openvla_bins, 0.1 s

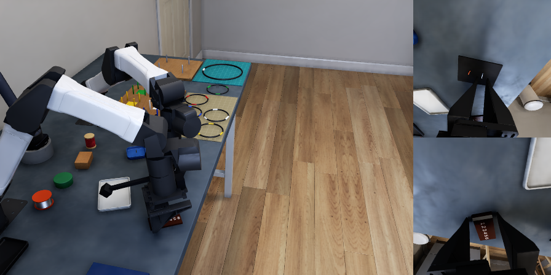R -133 205 947, 9 83 55, -30 -50 81, 58. L -92 86 1125, -4 92 39, 98 12 -18, 18. Camera 690, 0 -85 -53

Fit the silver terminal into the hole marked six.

128 128 128 128 128 128 198 128 129 129 129 128 129 61
